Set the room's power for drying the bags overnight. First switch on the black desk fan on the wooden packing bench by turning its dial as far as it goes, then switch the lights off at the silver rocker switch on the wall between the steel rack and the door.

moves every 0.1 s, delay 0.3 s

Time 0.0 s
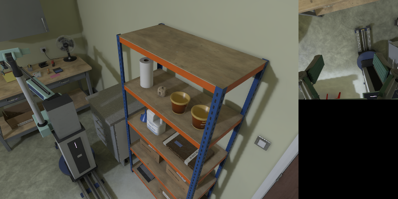C538 R122766698493599510587501549096e145720681

hold
B502500497
B508500489
B518500478
B527500467
B536501456
B543503447
B549504438
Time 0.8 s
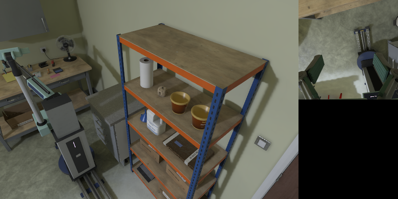C538 R123766708493599511589501546096e146720687

B554506431
B557510425
B559514420
B559517417
B558520416
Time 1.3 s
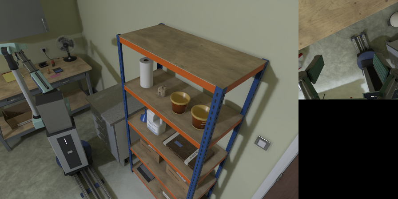C538 R134766756496599512597501526096e151720728

B555523417
B550525418
B545526421
B539525426
B533524433
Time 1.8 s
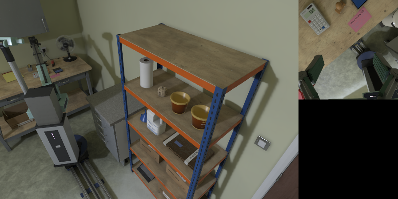C538 R158766811499599512600501497096e167720780

B527522441
B521519449
B516516459
B511512469
B507508481
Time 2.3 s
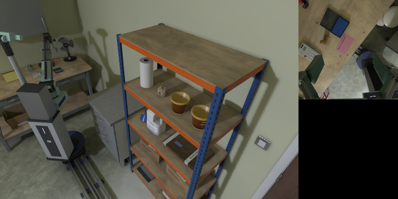C538 R186766842502599512596501472096e189720812

B503503492
hold
hold
hold
hold
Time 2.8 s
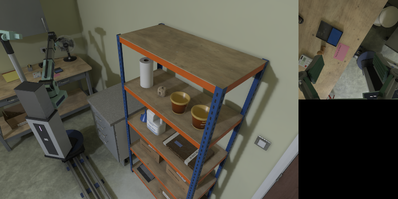C538 R197766850503599512594501465096e199720821

hold
R502505509501504503460
R504512519501509506460
R508521533502515511460
R510527543502520515463
R511532551501524518500
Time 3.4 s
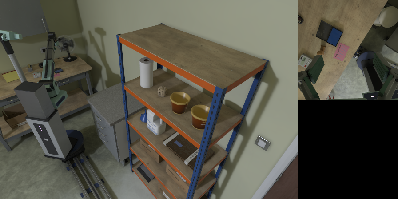C538 R197766850503599512593501464096e199721821

R512535557500527520500
R512537559499528521500
R511538560498529522500
R511538559497529523500
R510539559495529524500
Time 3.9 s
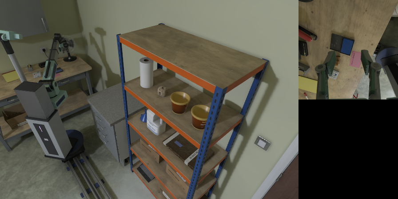C538 R200776866487598515578519441053e210730835

R509540559493529525500
R508540559492529525500
R506540558490529526500
R505541558488528527500
R503541556486527528500
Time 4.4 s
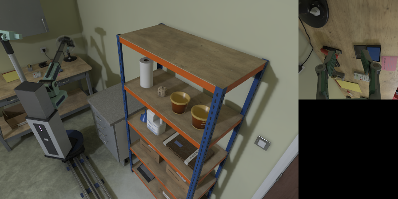C538 R205792890464591520540534415053e225746855

R501541554484526528500
R498537547484524526500
R496533540484521524500
R496526530487516519500
R495520522489512515500
